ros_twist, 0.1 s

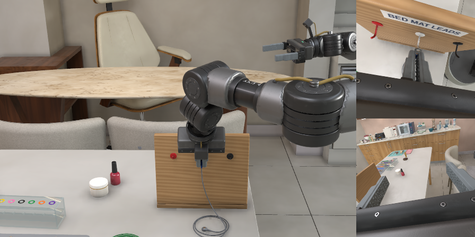R 517 -298 340, 91 41 -7, 41 -91 5, 110. L 649 211 166, 11 -50 -86, -98 -21 0, 4. Camera 426 1215 679, 25 -90 -36, -96 -26 -2

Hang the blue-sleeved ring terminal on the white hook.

right_twist: {linear: {x: 0.000, y: 0.000, z: 0.000}, angular: {x: 0.00, y: 0.00, z: 0.00}}
right_gripper: {position: 0.110}
left_twist: {linear: {x: 0.000, y: -0.013, z: -0.022}, angular: {x: 0.00, y: 0.00, z: 0.00}}
left_gripper: {position: 0.000}
